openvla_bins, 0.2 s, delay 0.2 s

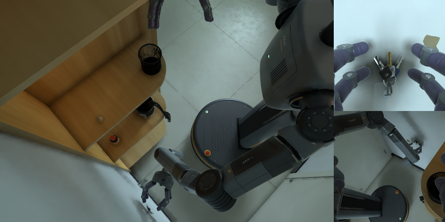R 40 -278 688, 11 94 31, -94 0 33, 151, tips 22 -87 176, 22 87 176, -22 87 176, -22 -87 176. L -72 476 1181, -41 90 15, 89 43 -14, 63, tips 22 41 176, 22 -41 176, -22 -41 176, -22 41 176. Camera 2005, 0 -31 -95

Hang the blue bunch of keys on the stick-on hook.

128 128 128 128 128 128 255 128 128 128 128 128 128 128 128 128 128 128 128 134 115 125 128 128 128 107 128 128 128 128 128 128 128 128 128 128 128 128
